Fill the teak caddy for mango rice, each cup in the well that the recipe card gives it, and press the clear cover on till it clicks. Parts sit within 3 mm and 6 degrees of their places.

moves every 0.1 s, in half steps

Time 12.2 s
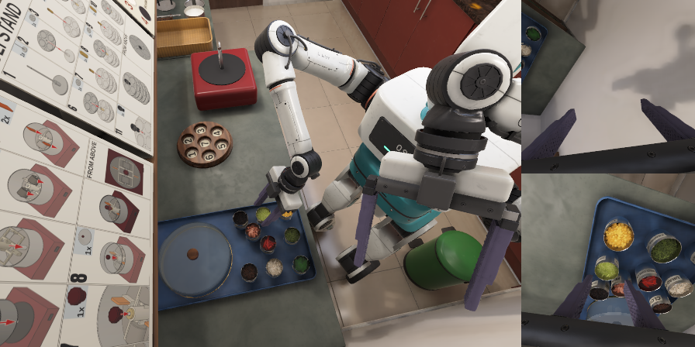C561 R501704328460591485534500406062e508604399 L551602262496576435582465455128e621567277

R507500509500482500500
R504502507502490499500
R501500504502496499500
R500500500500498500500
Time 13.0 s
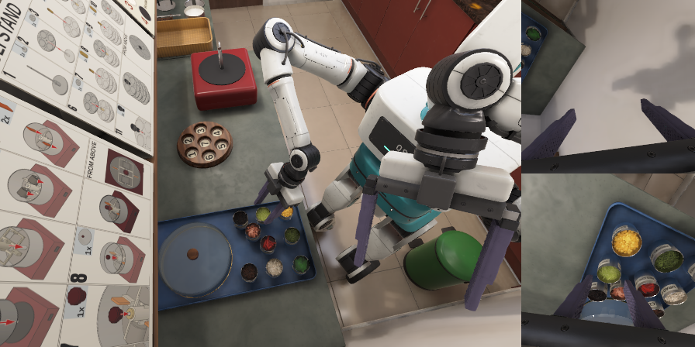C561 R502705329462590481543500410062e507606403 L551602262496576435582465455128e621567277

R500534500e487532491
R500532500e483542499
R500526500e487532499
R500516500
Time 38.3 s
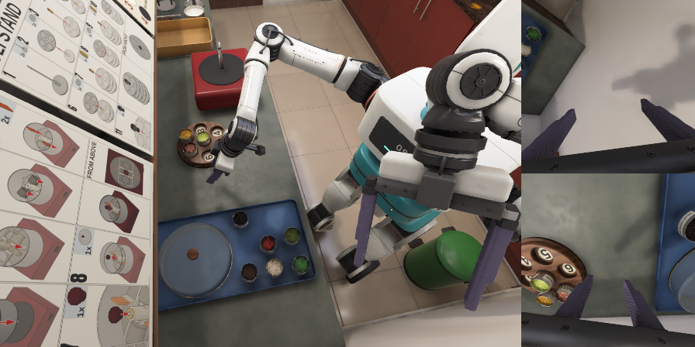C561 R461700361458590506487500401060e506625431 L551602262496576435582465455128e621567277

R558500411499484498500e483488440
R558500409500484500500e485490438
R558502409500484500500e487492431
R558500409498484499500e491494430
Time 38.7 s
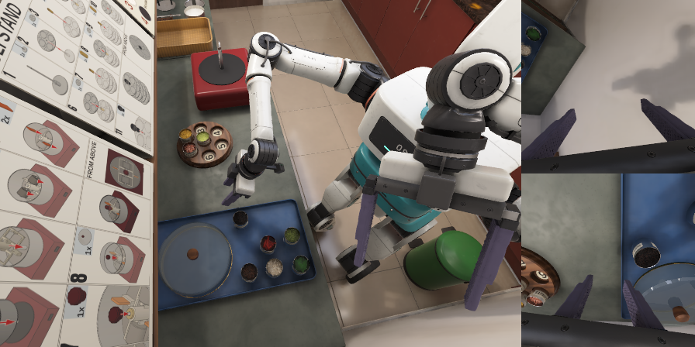C561 R474700341457590501500501400060e502622416 L551602262496576435582465455128e621567277

R558500411498486499500e494494427
R556500412500486500500e498494419
R556500410500484500500e503496420
R558500409499484498500
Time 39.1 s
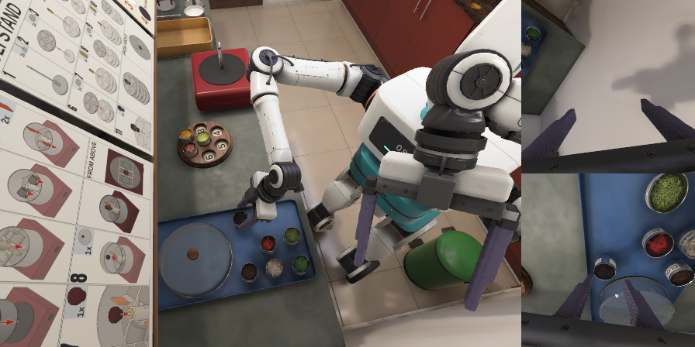C561 R485700324458590497509501400060e502621398 L551602262496576435582465455128e621567277

R558500411498484499500
R558500411498484501500
R558504411500484500500
R556508412500484500500
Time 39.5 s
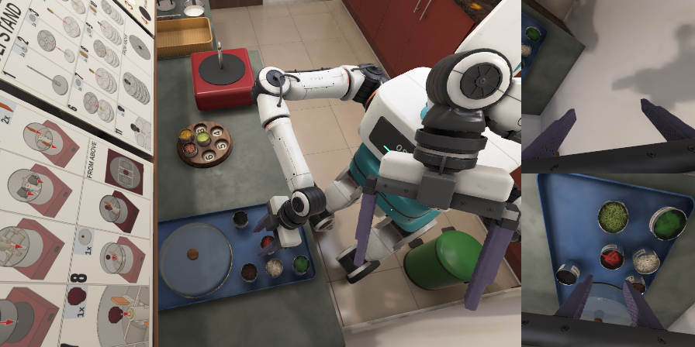C561 R500701301459591491522501403060e506622380 L551602262496576435582465455128e621567277

R551512421498486501500
R544512434498488501500
R532512452498492501500
R520510467498494501500
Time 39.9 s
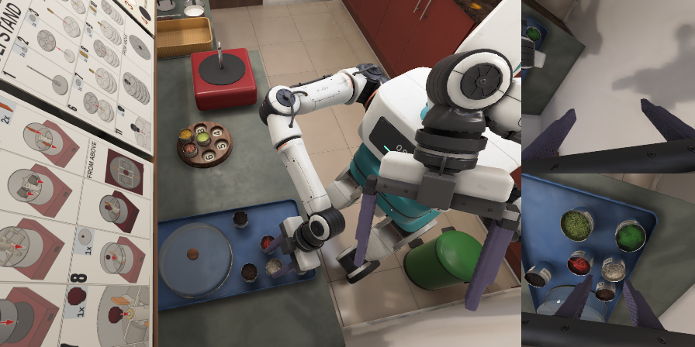C561 R508703289459591488529500404060e511625366 L551602262496576435582465455128e621567277

R510506485
R503502495
hold
hold
R500514500
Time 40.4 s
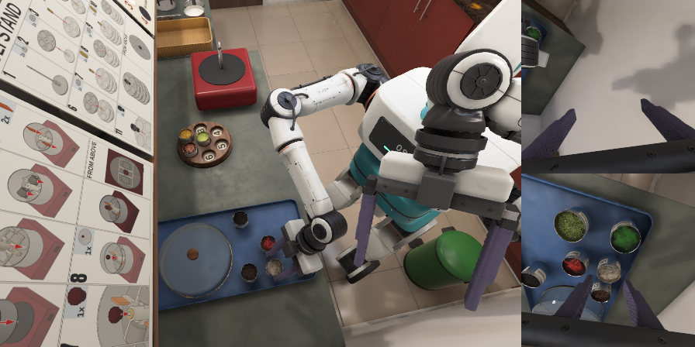C561 R510704287459590487531500405060e512625365 L551602262496576435582465455128e621567277

R500528500
R500534500
R498532501
R500526500
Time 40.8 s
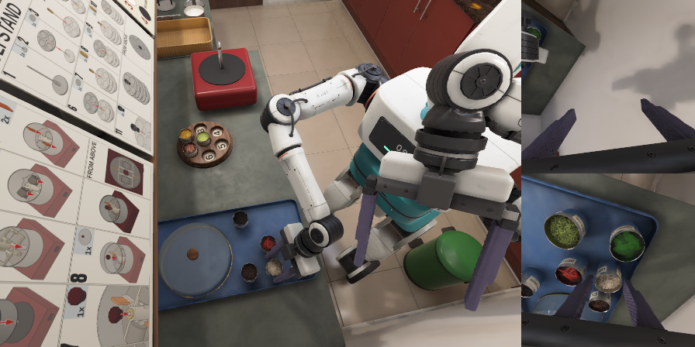C561 R510711287459590487531500405060e512629364 L551602262496576435582465455128e621567277

R500518500
hold
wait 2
R500500500500500500460
R500500500500500500460
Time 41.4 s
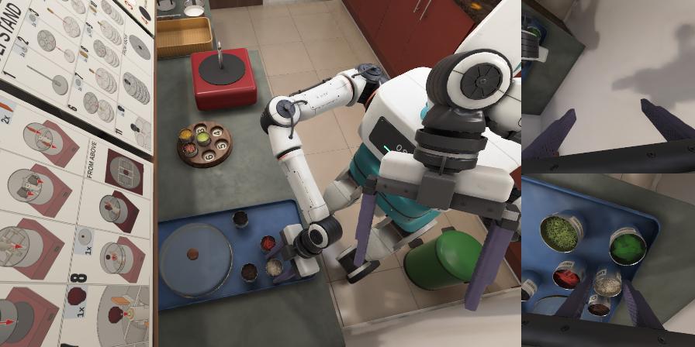C561 R510713287459590487531500405060e512630364 L551602262496576435582465455128e621567277

R500500500500500500460
R500500500502500499460
R500500500500500500490
R500500500500500500490
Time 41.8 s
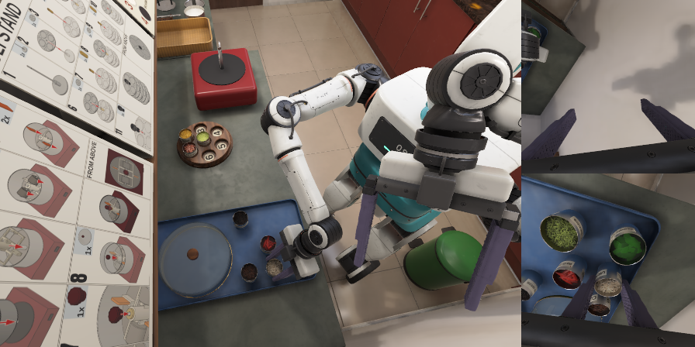C561 R510713287460591487531500405049e512630363 L551602262496576435582465455128e621567277

R500490500500500500490
R500472500
R499448502
R497422505
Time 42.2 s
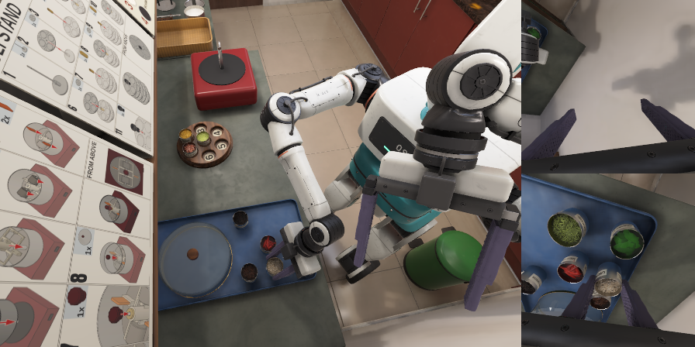C561 R509707287460590487531500405049e512627365 L551602262496576435582465455128e621567277

R487424527
R471448560
R457474585
R451488593500502500500
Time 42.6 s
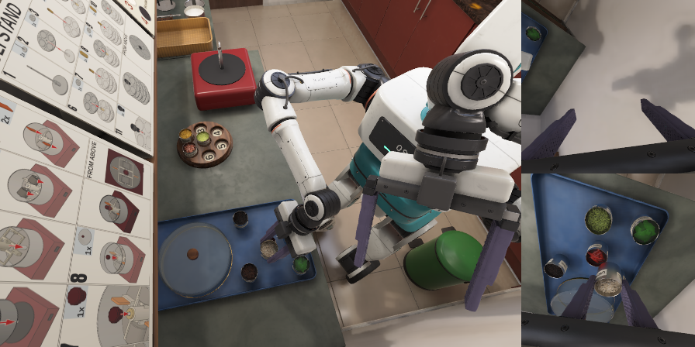C561 R504695299459590486531499405049e507620378 L551602262496576435582465455128e621567277

R452498594502504499500e476488594
R452500594
R452500596
R452500596502502499500
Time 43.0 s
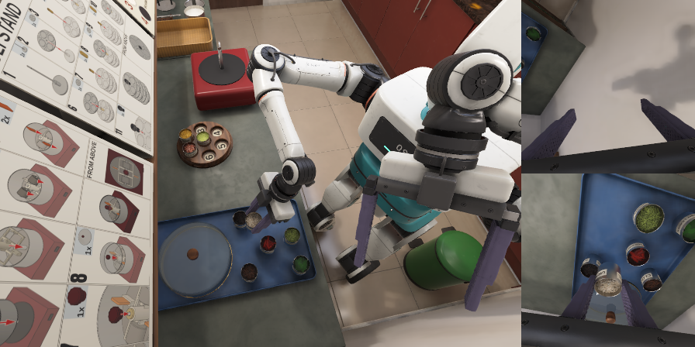C561 R493694320460591487529500404049e503619400 L551602262496576435582465455128e621567277

R452500594
R452500594500502500500
R452500594500504500500
R452500594
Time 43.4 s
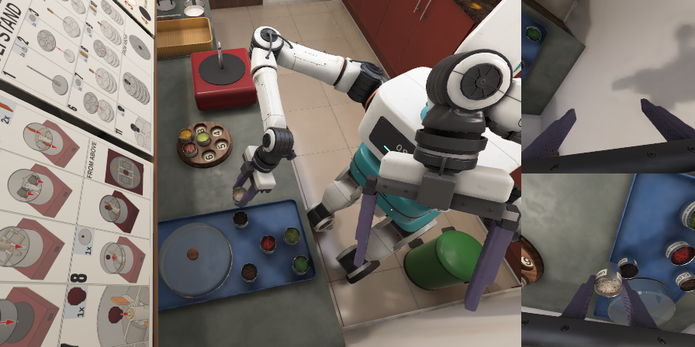C561 R483694338460591487528499404049e504622423 L551602262496576435582465455128e621567277

R452500594e529512589
R452500594502502499500
R452500594
R452500594
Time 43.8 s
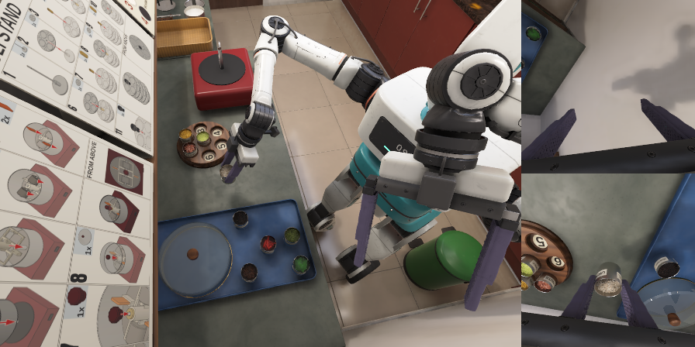C561 R471695362460591488527500404049e511626443 L551602262496576435582465455128e621567277

R452500594501504502500
R452498594
R452498594
R452500594500502500500
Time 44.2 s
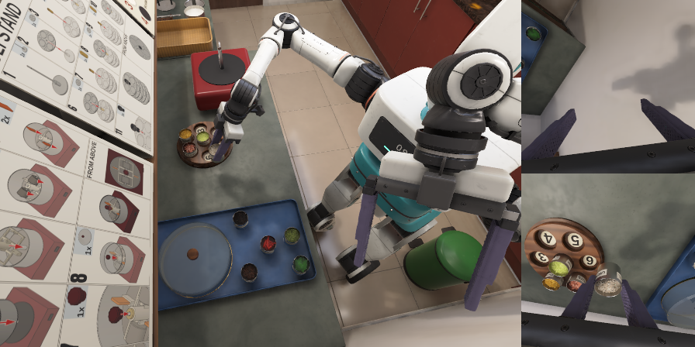C561 R460694383459591489526500403049e521632458 L551602262496576435582465455128e621567277

R452502594
R452500594502502499500
R452500594
R452504594501502502500
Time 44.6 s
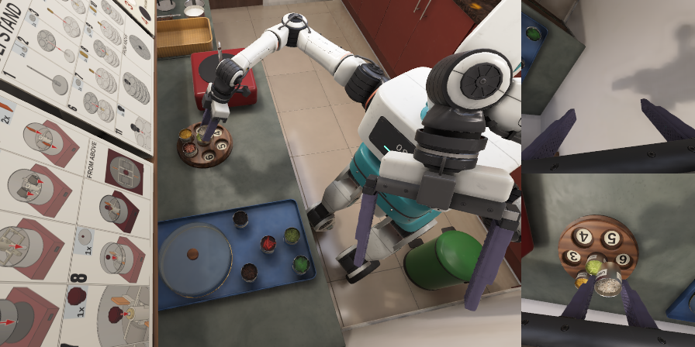C561 R449695404460591489525500403049e529636465 L551602262496576435582465455128e621567277

R456508589501504502500
R461508577
R469508561
R477508544
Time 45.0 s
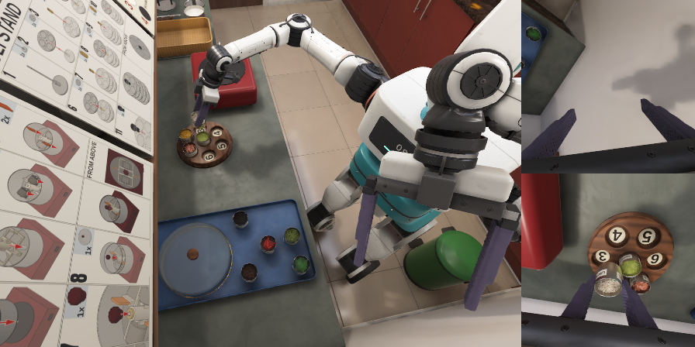C561 R441697421459591490523500403049e532638467 L551602262496576435582465455128e621567277

R486506525
hold
hold
hold
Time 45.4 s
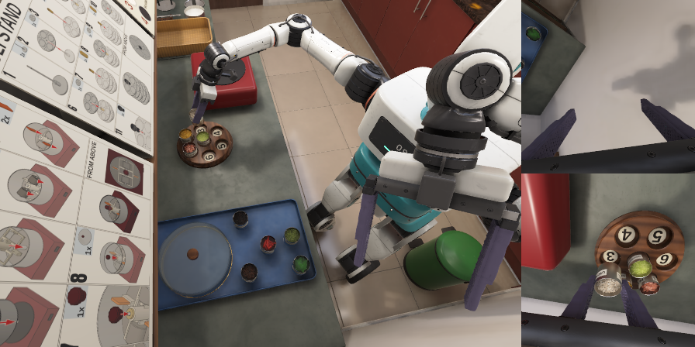C561 R439698424459591490523500403049e532638468 L551602262496576435582465455128e621567277

hold
R500518500
R502536499
R500544500
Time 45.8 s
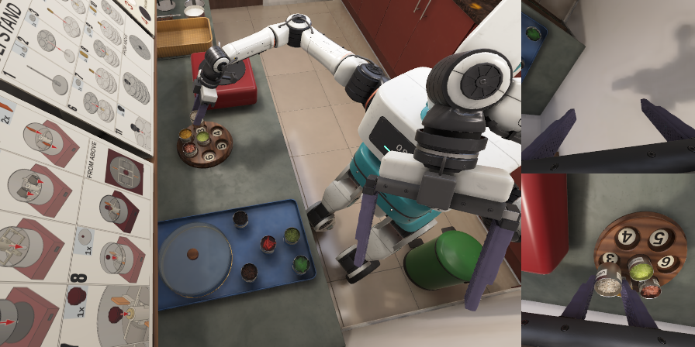C561 R439702424459591490523500403049e532638467 L551602262496576435582465455128e621567277

R500544500
R500538500
R500530500
R502522499
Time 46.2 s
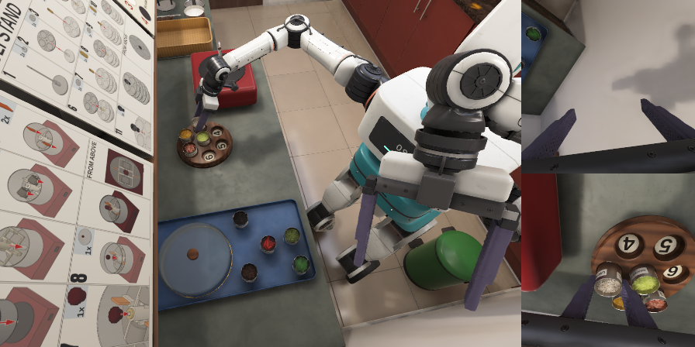C561 R439709424459591490523500403049e532639467 L551602262496576435582465455128e621567277

R502514499
R500506500
R500502500
hold
hold
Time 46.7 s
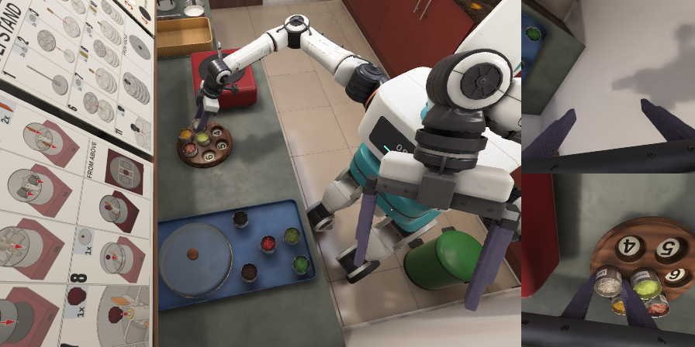C561 R439712424459591490523500403049e531639467 L551602262496576435582465455128e621567277

R500502500500500500510
R500502500500500500508
hold
hold
hold
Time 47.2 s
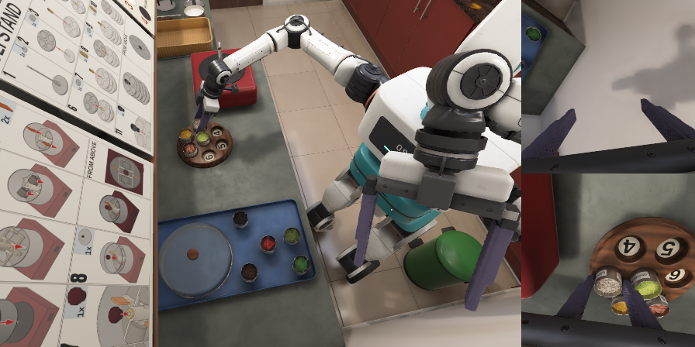C561 R439712424459591490523500403057e532639467 L551602262496576435582465455128e621567277

hold
R500488500
R500468500
R506452486
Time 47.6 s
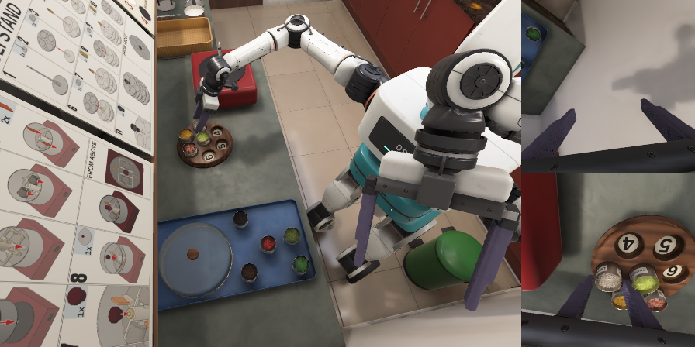C561 R439708424459591490523500403057e532639467 L551602262496576435582465455128e621567277

R518446460
R529456432500498500500
R539478410500496500500
R545494400500496500500
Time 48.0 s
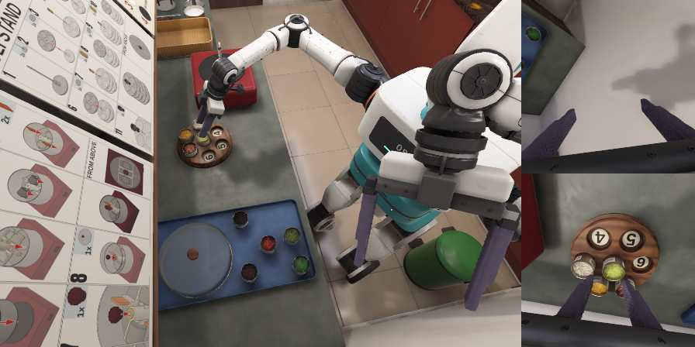C561 R446700408459590490524500403057e530638466 L551602262496576435582465455128e621567277

R546500398499496498500
R546500396499496498500e463484465
R544500396500496500500e461480463
R544500398500496500500
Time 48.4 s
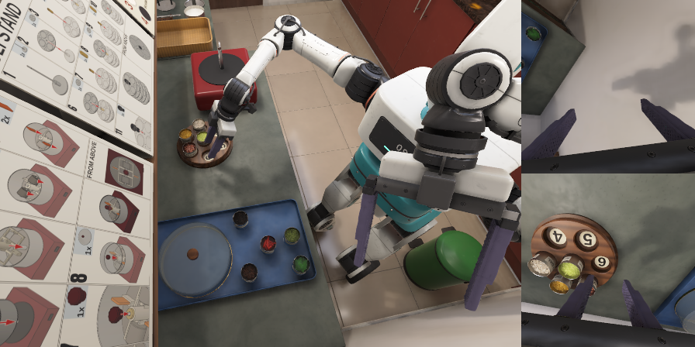C561 R455700388459590489527500404057e522635459 L551602262496576435582465455128e621567277

R546500398499496498500
R546500398499494498500
R546500398
R546500398498496501500e456480425
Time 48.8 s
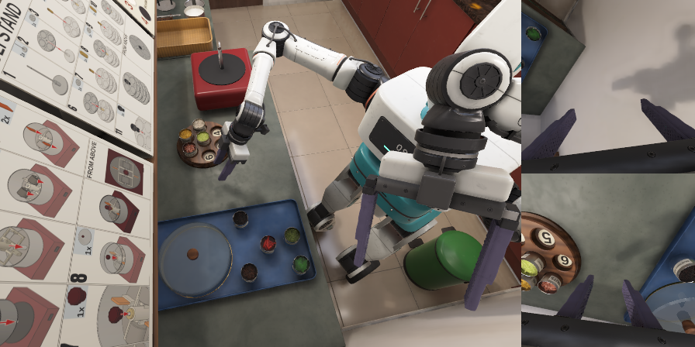C561 R467700362460591488530501405057e512632446 L551602262496576435582465455128e621567277

R544500398498494501500
R544500398
R546504398499496498500
R544506403499496498500
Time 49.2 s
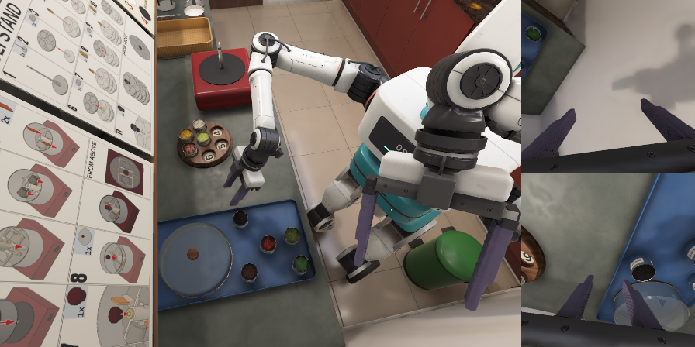C561 R477701340460591487533500406057e504628426 L551602262496576435582465455128e621567277

R538506413500496500500
R530506429498496501500e490492428
R521506450e495494454
R513502473
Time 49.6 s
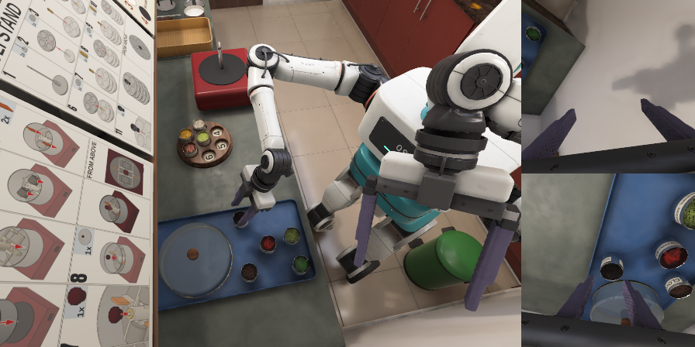C561 R483702326460591486535500406057e501627410 L551602262496576435582465455128e621567277

R506500490
hold
hold
hold
R500518500500500500507
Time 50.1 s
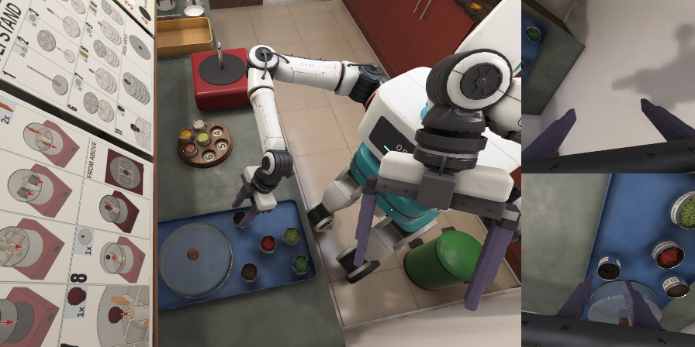C561 R483702326460591485535500406057e501627409 L551602262496576435582465455128e621567277

R500536500
R498544501
R498540501
R500532500
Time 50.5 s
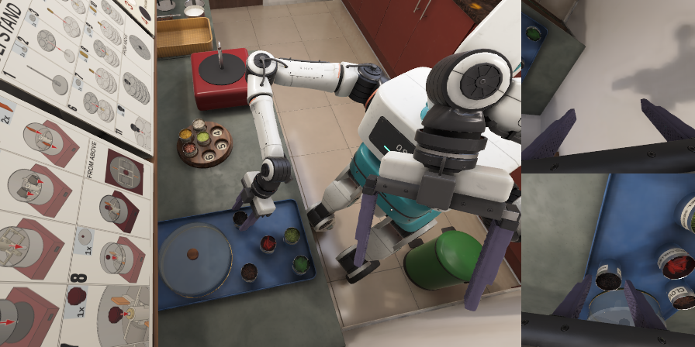C561 R483710326460591485535500406064e500632408 L551602262496576435582465455128e621567277

R502520499
R500510500
hold
hold
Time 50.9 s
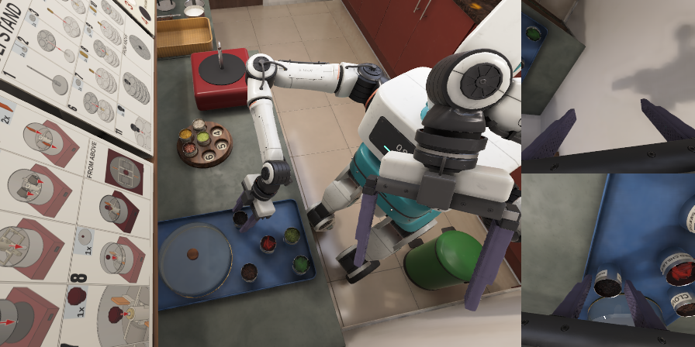C561 R483713326460591485535500406064e500633408 L551602262496576435582465455128e621567277

hold
R500498500500498500460
R500498500500498500460
R500500500500500500460
hold
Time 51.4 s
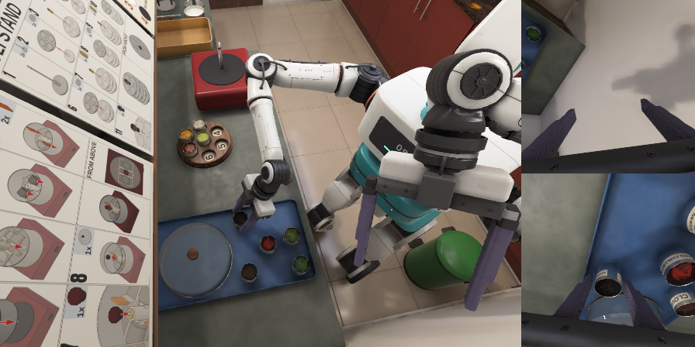C561 R483713326461591485535500406061e500633408 L551602262496576435582465455128e621567277

R500500500500500500460
R500500500500500500490
R500490500500500500490
R500470500500500500490
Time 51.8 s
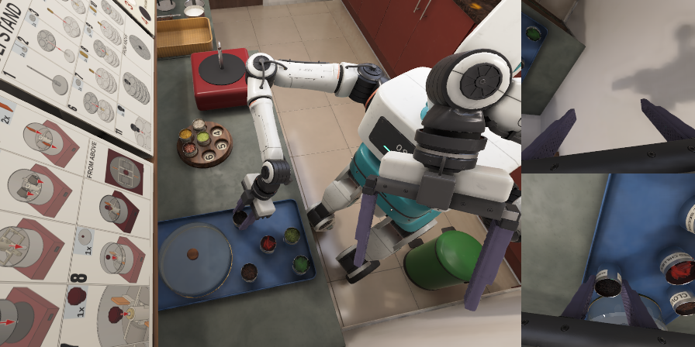C561 R483712326461591485535500406049e500633408 L551602262496576435582465455128e621567277

R499444502
R498422507
R490424532500504500500
R480450570502506499500
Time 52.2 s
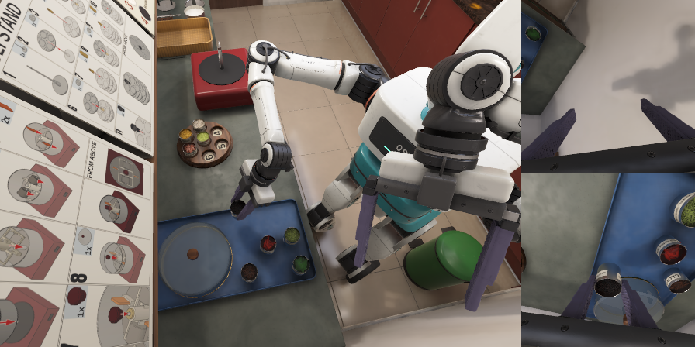C561 R482698329460591485534500406049e501626413 L551602262496576435582465455128e621567277

R473476597500508500500
R471492606500508500500
R469498606502508499500e532504593
R469500606502510499500
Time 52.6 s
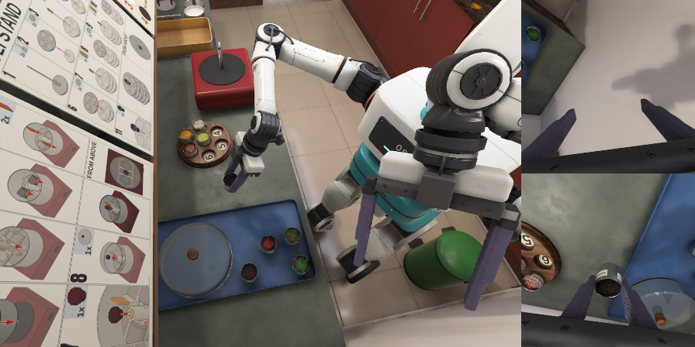C561 R476695351460591488529500404049e507627434 L551602262496576435582465455128e621567277

R471498606500510500500
R469500606500508500500
R469500606502508501500
R469500606502510501500
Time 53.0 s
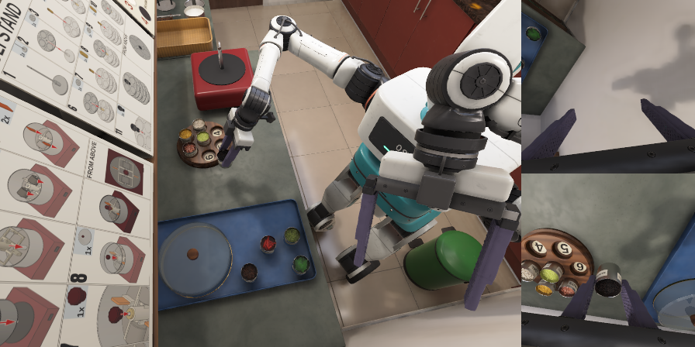C561 R468695378459591491522500402049e518632454 L551602262496576435582465455128e621567277

R471498606500510500500
R471500606500508500500
R469502606502508499500
R469504606502510499500
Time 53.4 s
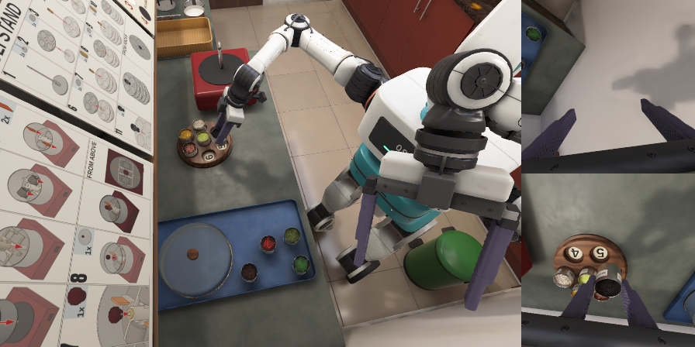C561 R463695398459591493516500401049e531637466 L551602262496576435582465455128e621567277

R472508599502508499500
R475510590501508502500
R480510570501506502500
R486508547500504500500
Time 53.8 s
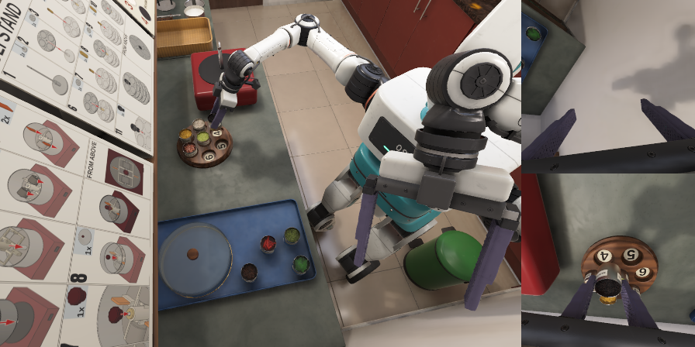C561 R457697419458591495511500401049e540641472 L551602262496576435582465455128e621567277

R493506527
R497504511502502501500
hold
R502500499500500500500
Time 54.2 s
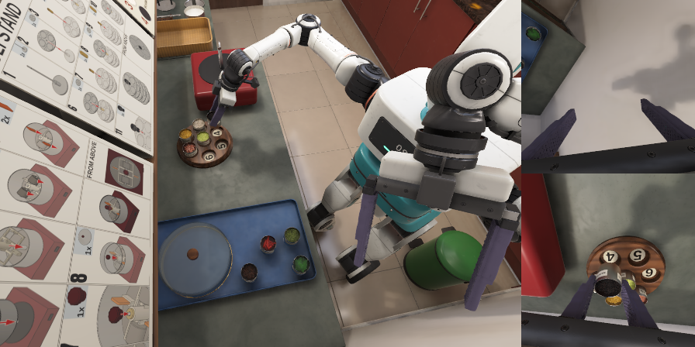C561 R456698421458591496510501400049e541641473 L551602262496576435582465455128e621567277

R500498500
hold
R499510498
R502528499
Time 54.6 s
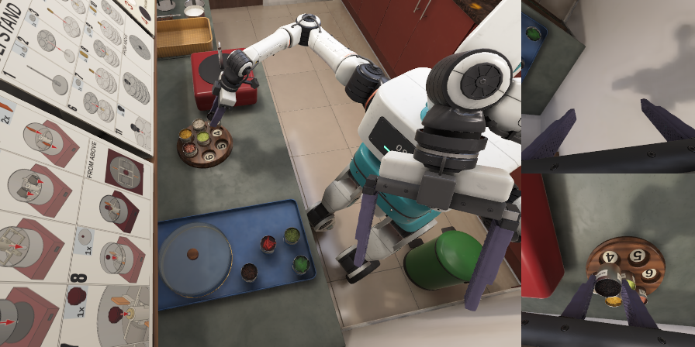C561 R456699421458591496510500400049e541641473 L551602262496576435582465455128e621567277

R502540501
R500544500
R500542500
R500534500
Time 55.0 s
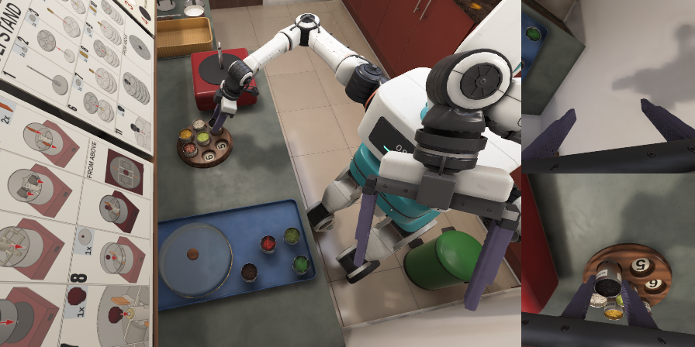C561 R456709421458591496510500400049e541641473 L551602262496576435582465455128e621567277

R500526500
R500518500
R500510500
hold
